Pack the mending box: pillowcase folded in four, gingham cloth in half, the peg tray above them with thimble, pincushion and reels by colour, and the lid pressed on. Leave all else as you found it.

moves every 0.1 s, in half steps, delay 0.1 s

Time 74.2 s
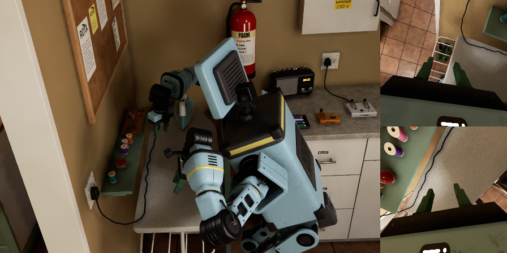C532 R456750642491599510571500570049e504703695 L478737530458591497493500600049e517723463

B516505541
B512504532
B509503523
B505501513
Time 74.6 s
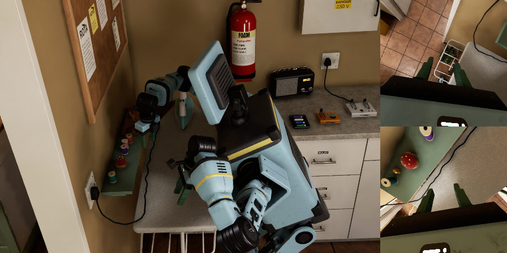C532 R442750621489599508560500580049e484703684 L480737514459591491477500597049e527723455

hold
hold
hold
hold
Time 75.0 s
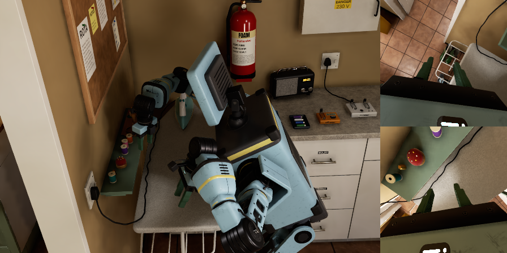C532 R440750618489599508558500582049e481703682 L481737512459591490475500597049e529723454

hold
R500500500
hold
hold
hold
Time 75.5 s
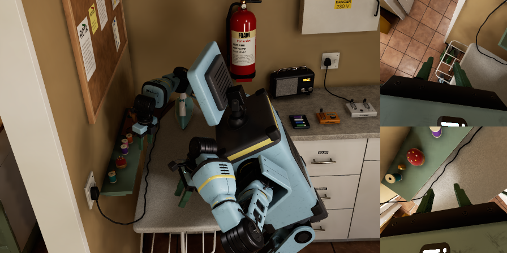C532 R440750618489599508558500582049e481703682 L481737512459591490475500597049e529723454

R475508476503486507500
R450518452504474514500
R439522441505468517500
R438522439505468517500
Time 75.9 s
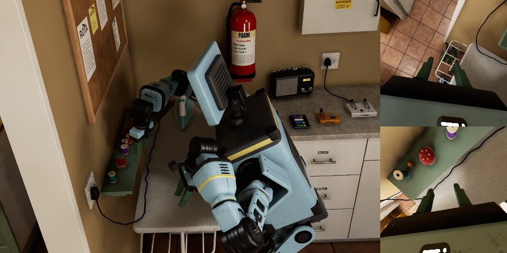C532 R433752612481598508547502588049e479705677 L481737512459591490475500597049e529723454

R439520441505468517500
R439520441505468517500e487514443
R439520441506468519500e490514444
R440520438506466519497e490520446
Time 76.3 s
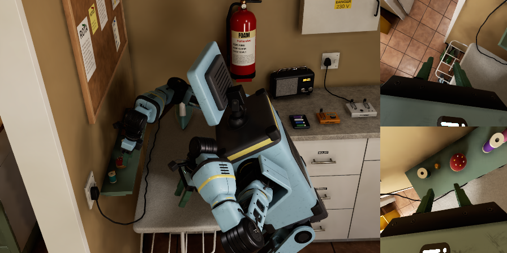C532 R420756599468594506525502597049e475708665 L481737512459591490475500597049e529723454

R440520438505466517500e490526446
R442518444505470517500e494522448
R464512465503482512500
R488504488500492506500
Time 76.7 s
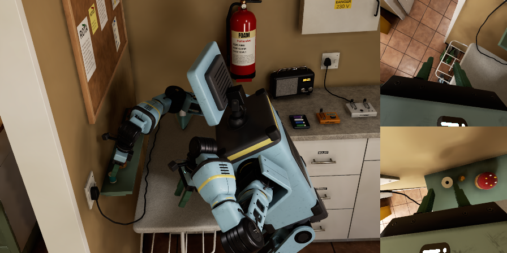C532 R409760588457590502504500600046e473713653 L481737512459591490475500597049e529723454

hold
hold
hold
R499500498
hold
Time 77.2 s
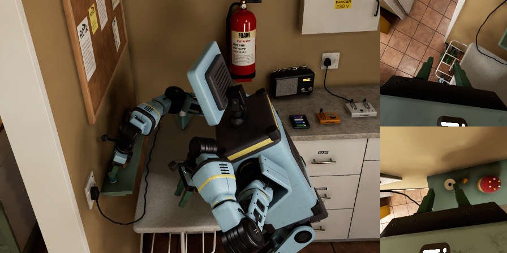C532 R408760587454589501501500600046e473713652 L481737512459591490475500597049e529723454

hold
hold
R496516517
R493530531
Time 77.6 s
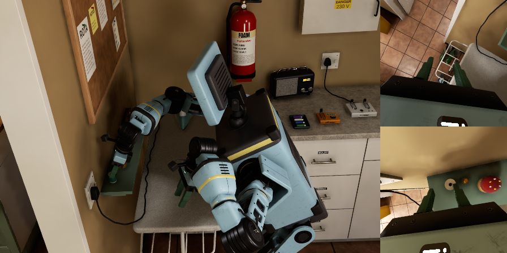C532 R408760587454589500501500600046e473713652 L481737512459591490475500597049e529723454

R489536526
R485534511
R483534501
R485532500
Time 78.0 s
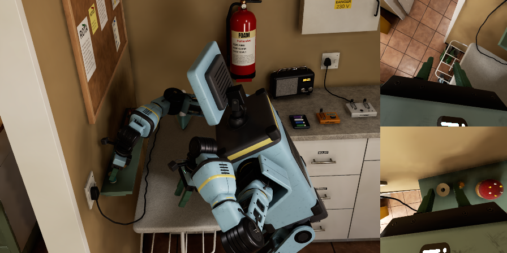C532 R405768591454589500501500600046e472717656 L481737512459591490475500597049e529723454

R489520500
hold
hold
hold
hold
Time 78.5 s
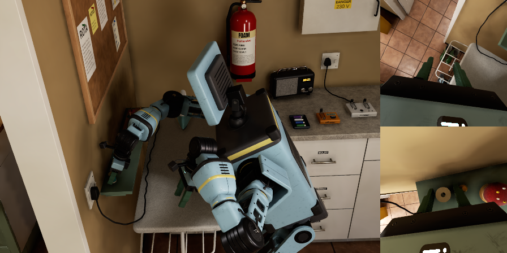C532 R403772591454589501501500600046e471720655 L481737512459591490475500597049e529723454

R500500500499500498460
R500500500499500498460
R500500500500500500462
hold
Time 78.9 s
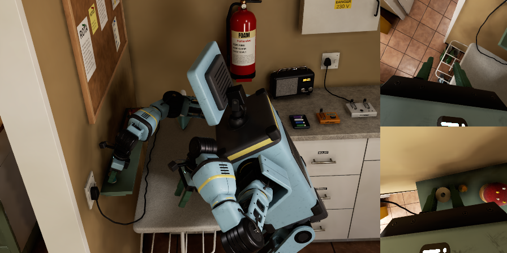C532 R403772591455589500501500600029e471720655 L481737512459591490475500597049e529723454

R500494500
R504462500
R509430505e511458500
R509426522
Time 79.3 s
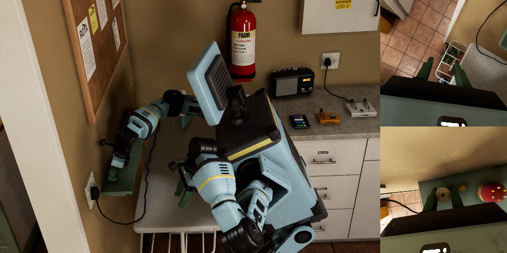C532 R404766591455589500501500600029e471719655 L481737512459591490475500597049e529723454

R508446544
R504472576
R500490600
R498498611e516494597
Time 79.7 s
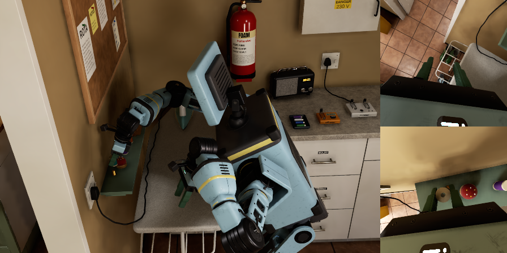C532 R405757600454589500501500600029e474712663 L481737512459591490475500597049e529723454

R500500610
R500500610
R500500610
R498500611e530506578
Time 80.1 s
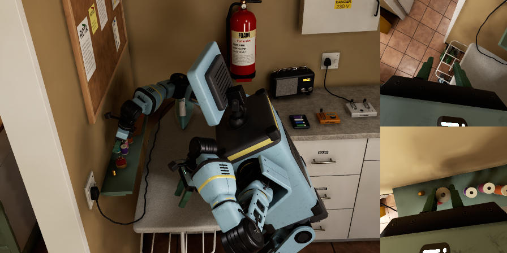C532 R405756627454589500500500600029e478712684 L481737512459591490475500597049e529723454

R498500611e536506576
R500500610e536512572
R500500608e536516565
R500500608e537510558
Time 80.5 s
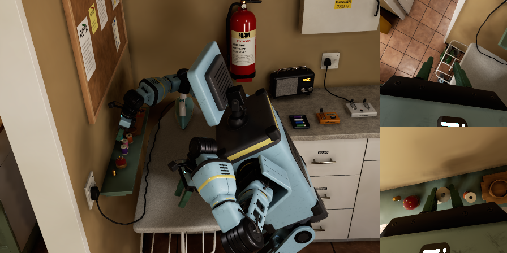C532 R405757651455589500501500600029e485714701 L481737512459591490475500597049e529723454

R498500611
R500500610
R500500608
R498500611
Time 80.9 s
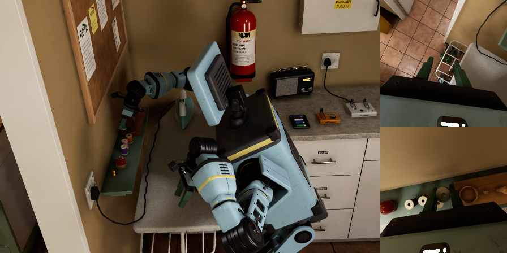C532 R405756675455589500500500600029e493718714 L481737512459591490475500597049e529723454

R498500609e533510534
R500500610502502499500
R500498608
R500500610
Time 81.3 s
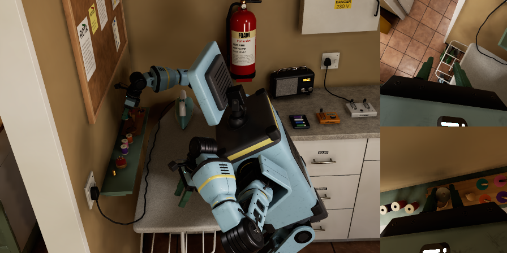C532 R405756699455589501501500600029e501721722 L481737512459591490475500597049e529723454

R498500609
R500502608e515504511
R499500602
R501498565
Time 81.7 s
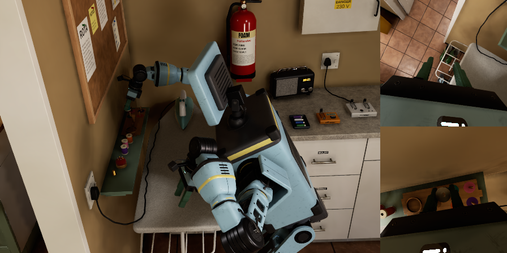C532 R404757720455589500501500600029e504723725 L481737512459591490475500597049e529723454

R500500522
hold
hold
hold
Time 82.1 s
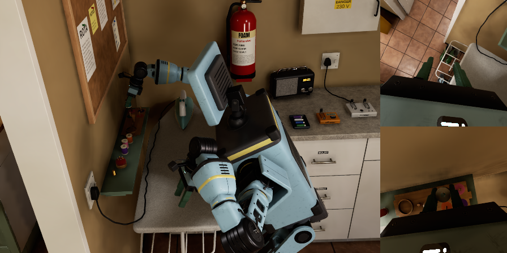C532 R405756728455589501501500600029e505724725 L481737512459591490475500597049e529723454

R500500500
R500504496
R504512488
R503522486
R501532493
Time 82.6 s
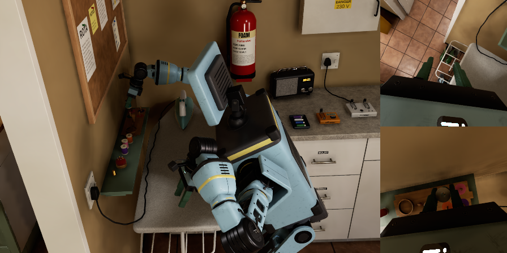C532 R405757727455589501501500600029e505724726 L481737512459591490475500597049e529723454

R502528499498500501500
R502514499
hold
hold
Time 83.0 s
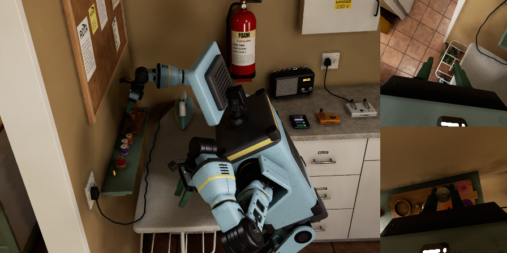C532 R405763726455589501501500600029e506726727 L481737512459591490475500597049e529723454

hold
R498502501
R499504503
R499506503
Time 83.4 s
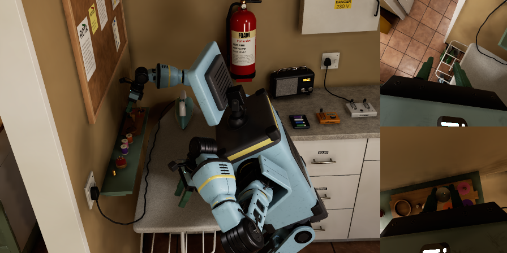C532 R405763726455589500501500600029e506726727 L481737512459591490475500597049e529723454

R500510500
R500512500
R500512500
R500512500
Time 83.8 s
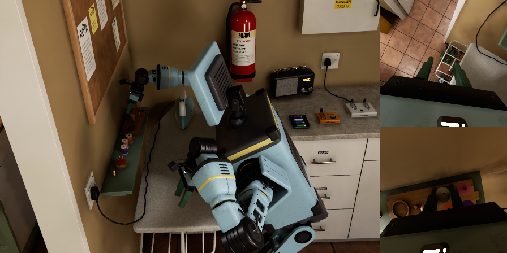C532 R405765726455589500501500600029e506727727 L481737512459591490475500597049e529723454

R500512500
R500510500
R500510500
R500512500
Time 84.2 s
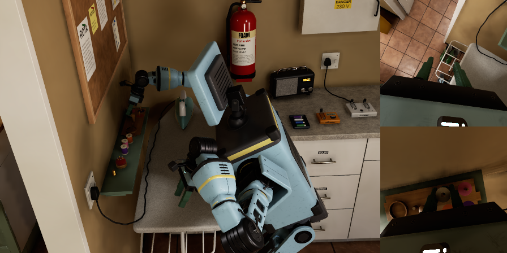C532 R405767726455589500501500600029e506728728 L481737512459591490475500597049e529723454

R500512500
R500512500
R500512500
R500508500
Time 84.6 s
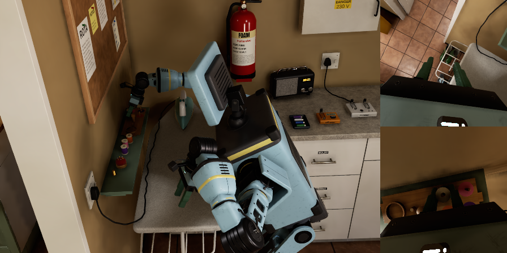C532 R405770726455589500501500600029e506729728 L481737512459591490475500597049e529723454

hold
hold
R501504502500500500510
hold
hold
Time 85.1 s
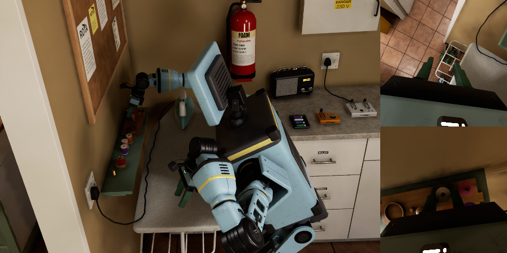C532 R405770726454589500501500600030e506730728 L481737512459591490475500597049e529723454

hold
R508482499
R525450498
R532436484e524472510
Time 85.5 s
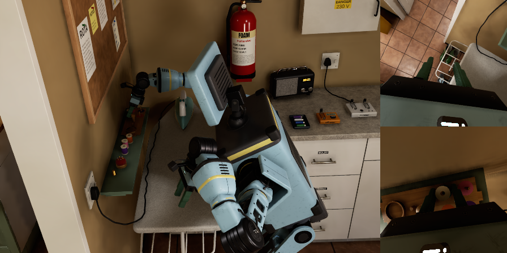C532 R406768726454589501501500600039e507729728 L481737512459591490475500597049e529723454

R525452455501500497500
R511476428
R502494406
R498500395498500496500
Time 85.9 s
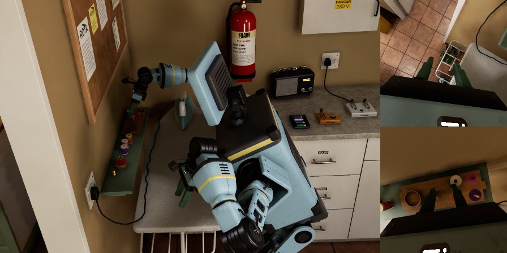C532 R411760715455589501501500600039e510725729 L481737512459591490475500597049e529723454

R499502392
R499502392500500496500e466480471
R499502394e465476467
R498500395499498498500e461478462
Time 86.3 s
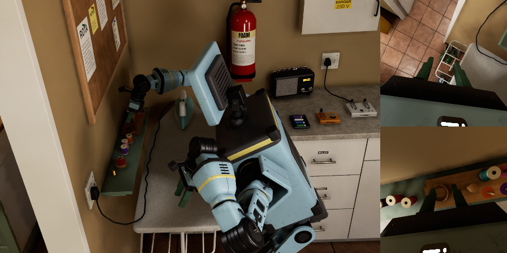C532 R410760692458591501502499600039e503722724 L481737512459591490475500597049e529723454

R499502394498498496500
R499502392498500496497
R499502392498500496497
R497502393e457480442
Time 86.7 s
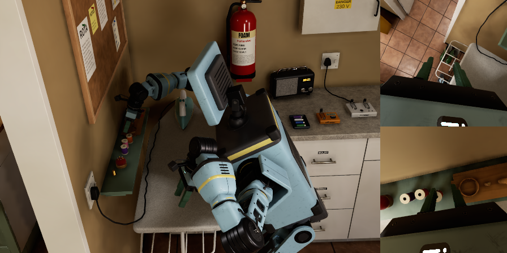C532 R410760672459591501501500600035e495718715 L481737512459591490475500597049e529723454

R498500395501500497500
R499500394500500496500
R499502394
R498502395499500498500
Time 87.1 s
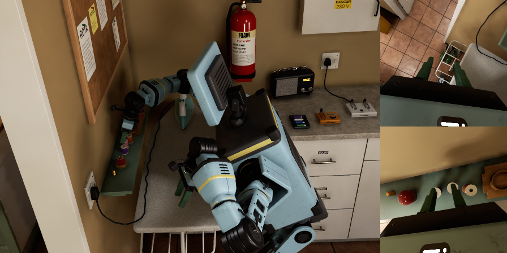C532 R410760646462593501501500600036e485715702 L481737512459591490475500597049e529723454

R498502395499500498500e465490421
R499502394498498496500e470488417
R499500394e473492414
R498502395501500497500e475502409
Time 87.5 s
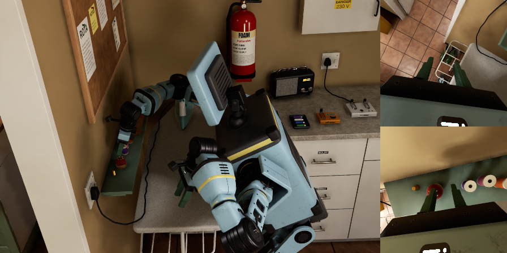C532 R409761623464593500501500600036e477713685 L481737512459591490475500597049e529723454

R498502395501500497500e480504404
R500502416499500498500e488502423
R500500459
hold
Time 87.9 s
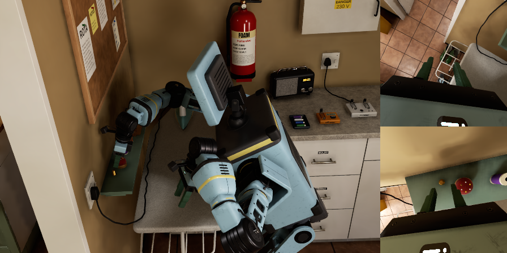C532 R409761603466594501501500600036e473713665 L481737511459591490475500597049e529723454

hold
hold
hold
hold
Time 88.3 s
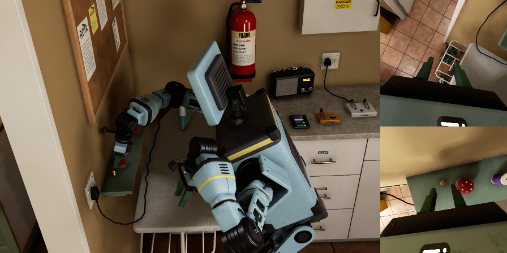C532 R409761603466594500501500600036e473713665 L481737512459591490475500597049e529723454

R500500500
hold
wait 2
R492520497
R485538495
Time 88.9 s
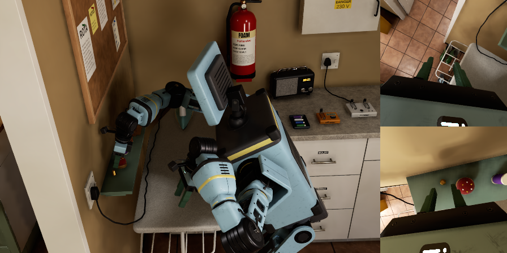C532 R409761603466594500501500600036e473713665 L481737512459591490475500597049e529723454

R483542496
R487532499500500500500
R489532500
R489528500
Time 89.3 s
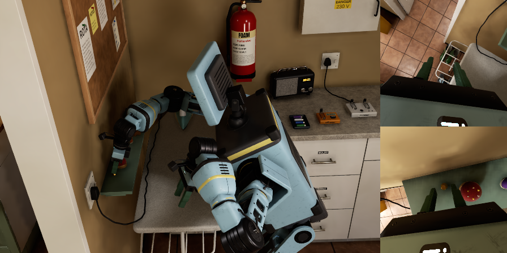C532 R406768602466594500501500600036e472718663 L481737512459591490475500597049e529723454

R494520500
hold
R500500500
hold
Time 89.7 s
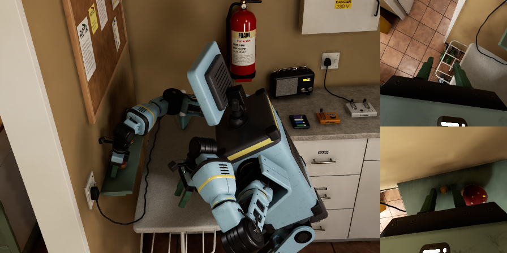C532 R404773602466594501501500600036e471721662 L481737512459591490475500597049e529723454

R500500500500500500464
R500500500
hold
hold
R502494499
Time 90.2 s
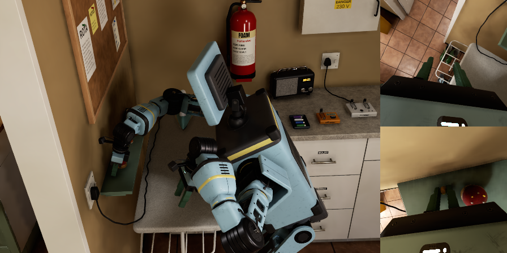C532 R404773602466594501501500600017e471721662 L481737512459591490475500597049e529723454

R504462500
R508432503e511462500
R511428517e514458514
R511444537e513468531
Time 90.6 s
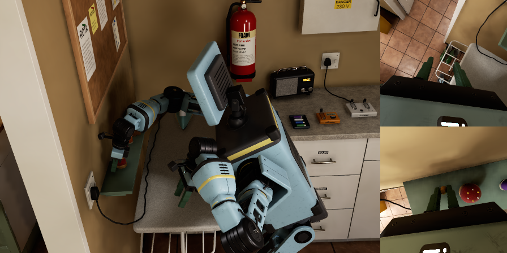C532 R405765603466594500501500600017e472717663 L481737512459591490475500597049e529723454

R509466568e515480563
R506490593
R505500606
R507500605
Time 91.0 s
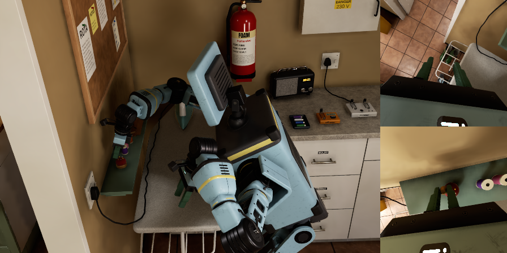C532 R407757616466594500501500600017e475712675 L481737512459591490475500597049e529723454

R509500605e528504584
R507500605e532502578
R507500605e535506574
R507502605e538508571
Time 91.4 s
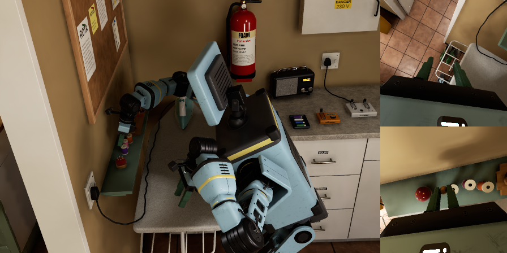C532 R409757639466594500501500600017e481713694 L481737512459591490475500597049e529723454

R506498608
R507498605
R507502605
R506500604
